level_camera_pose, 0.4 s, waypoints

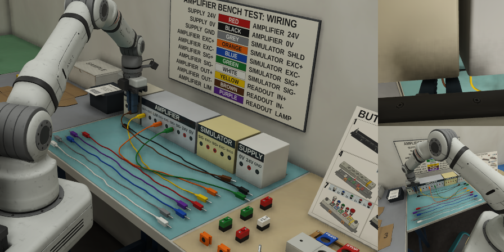R -172 639 1618, 0 100 0, 67 0 -75, 11. Base. Camera 700, 2 40 92, 100 -4 0
R457660654500600500567500425011 B500500500

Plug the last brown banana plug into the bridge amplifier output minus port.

R457660654500600500567500425026
